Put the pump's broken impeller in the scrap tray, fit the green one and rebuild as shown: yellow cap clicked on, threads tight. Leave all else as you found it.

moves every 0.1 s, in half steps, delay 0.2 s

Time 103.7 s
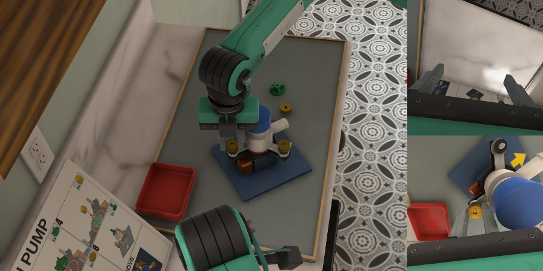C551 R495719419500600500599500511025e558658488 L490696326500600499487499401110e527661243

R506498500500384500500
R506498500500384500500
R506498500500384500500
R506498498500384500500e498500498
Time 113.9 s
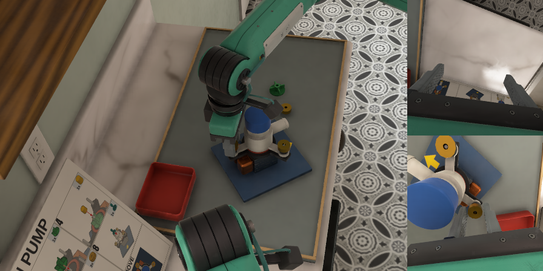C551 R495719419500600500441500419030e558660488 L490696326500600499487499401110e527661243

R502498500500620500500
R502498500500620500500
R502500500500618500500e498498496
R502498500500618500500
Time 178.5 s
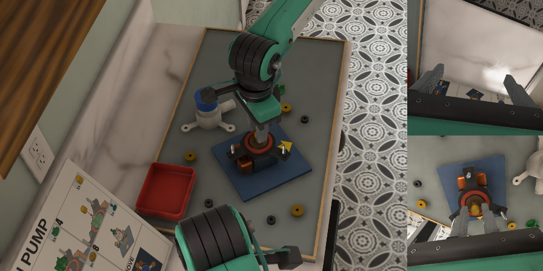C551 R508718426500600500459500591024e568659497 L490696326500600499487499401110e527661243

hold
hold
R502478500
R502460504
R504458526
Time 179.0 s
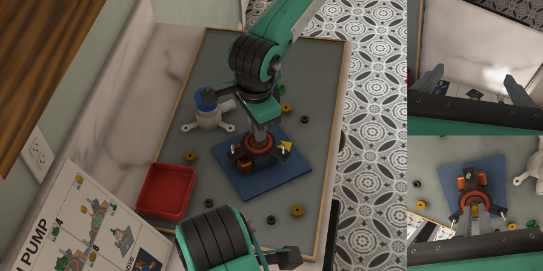C551 R508718426500600500459500591013e568658497 L490696326500600499487499401110e527661243

R505474554
R505488586
R506500608e565502543
R506524610
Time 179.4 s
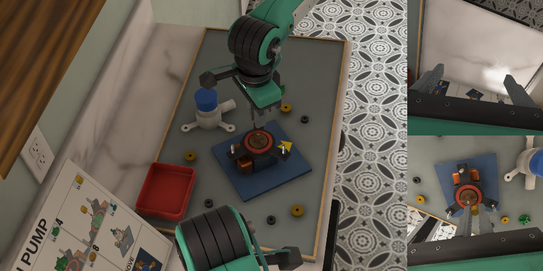C551 R509711434500600500459500591013e576657502 L490696326500600499487499401110e527661243

R506550600
R505576580
R505592562
R505588538
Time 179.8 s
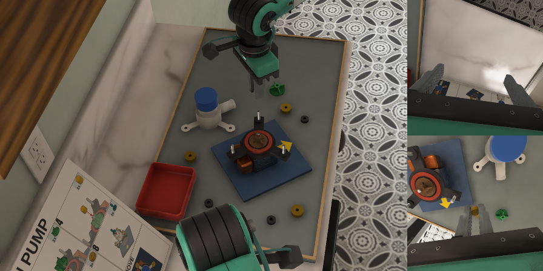C551 R511722458501600499459501591013e588661509 L490696326500600499487499401110e527661243

R502572518e500518500
R502552504
R502534500
R504518498
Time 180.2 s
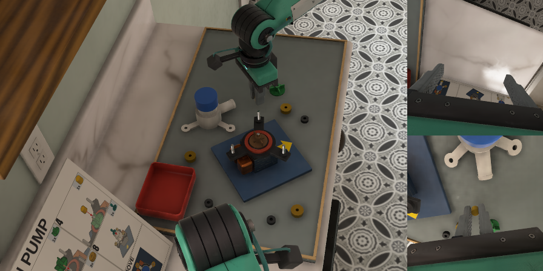C551 R511738464501600500459500591013e590666510 L490696326500600499487499401110e527661243

R502504498500500500511
hold
hold
hold
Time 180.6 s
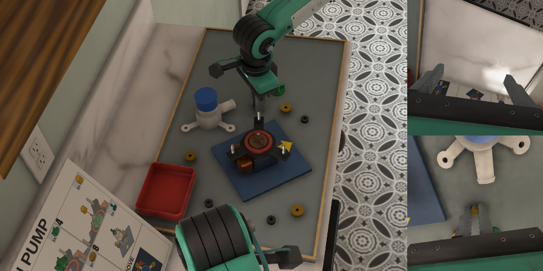C551 R511741464500600500459500591023e590667510 L490696326500600499487499401110e527661243

hold
hold
R502472498
R502444496
R502412484
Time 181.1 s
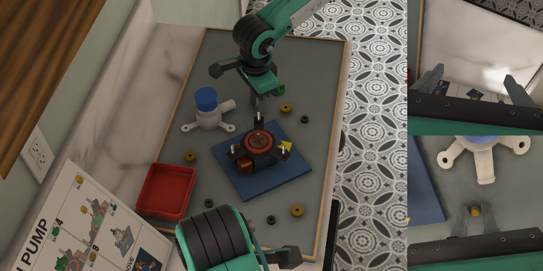C551 R511739464501600500459500591024e590666510 L490696326500600499487499401110e527661243

R501392466500500500524
R499392444e470460484
R497410426e456464477
R497444402e439480467
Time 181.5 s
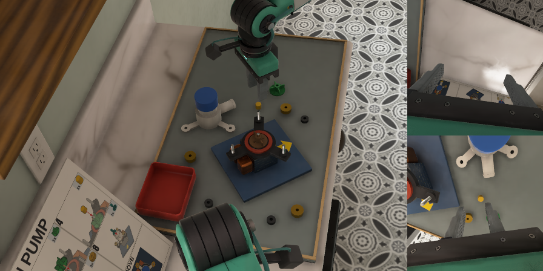C551 R511718457500600500459500591048e588659509 L491696326500600499487499401110e527661243

R498478384e425486455
R498496386
R499500404
R501506436
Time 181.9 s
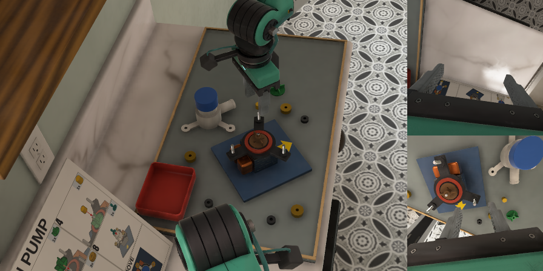C551 R509711432501600500459500591048e574655501 L490696326500600499487499401110e527661243

R503508466
R502506488
hold
hold
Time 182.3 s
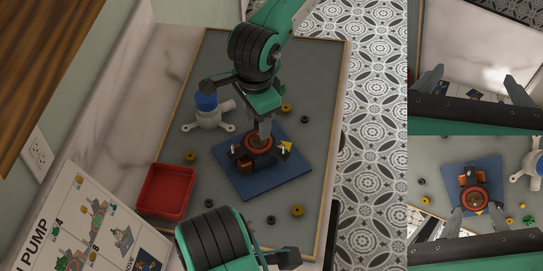C551 R509713425501600500459500591048e568656497 L490696326500600499487499401110e527661243

R502498500
R502500500
R502514500
R504528500
R504534500
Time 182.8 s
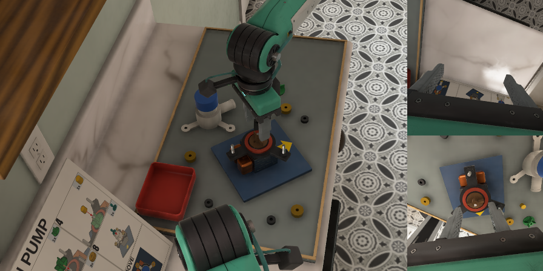C551 R508714426500600500459500591048e568657497 L490696326500600499487499401110e527661243

R502534500
R502526500
R502518498
R502508500
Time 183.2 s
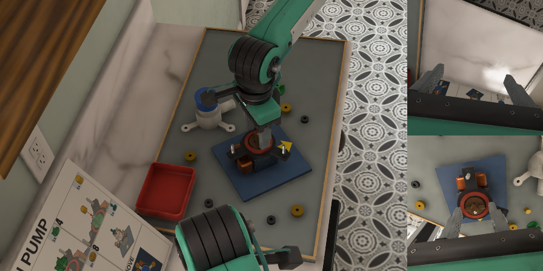C551 R508721426501600500459501591048e568660497 L490696326500600499487499401110e527661243

R502502500500500502460
R502500500500500502460
R502500498500500500460
hold
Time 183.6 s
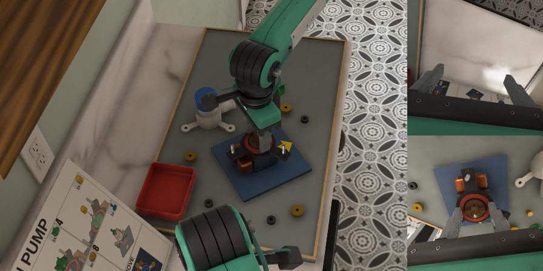C551 R508723426500600500459500591048e568661497 L490696326500600499487499401110e527661243

R502498500
R504498500500500500463
hold
hold
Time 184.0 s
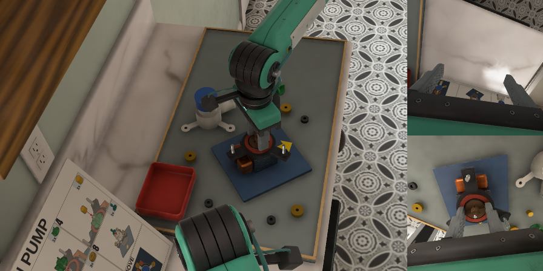C551 R508723426500600500459500591036e568661497 L490696326500600499487499401110e527661243

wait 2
R502498500
R502494500
R502478500
R502462500
R498448498502504500500
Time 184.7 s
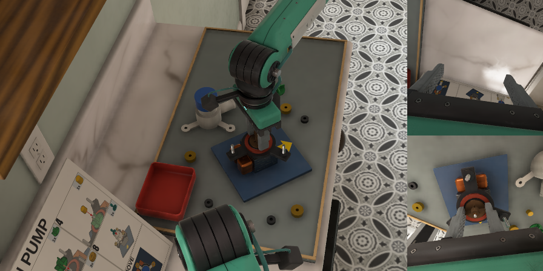C551 R508721426500600500459501591036e568660497 L490696326500600499487499401110e527661243

R488444494502512500500e486474486
R460462483500542500500e470480472
R434486471500574500500e449488453
R413498463502594500500e439492439
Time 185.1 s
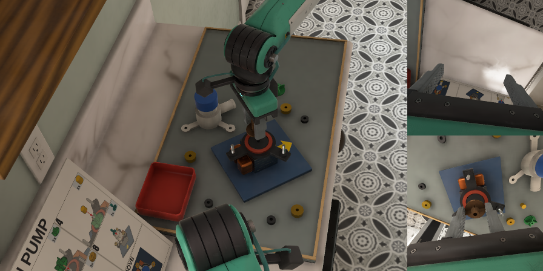C551 R504711424500600500473500596036e565655495 L491696326500600499487499401110e527661243

R407500461502600502500
R407506461500604502500
R411516463500604502500
R415532463502604502500
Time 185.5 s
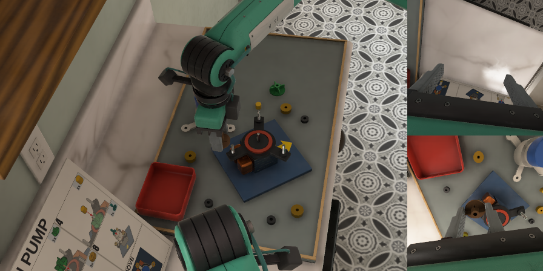C551 R484712417501600500545500589036e552655481 L490696326500600499487499401110e527661243

R417544465502602502500
R426548469502596502500
R436542473500584502500
R454530481500560502500
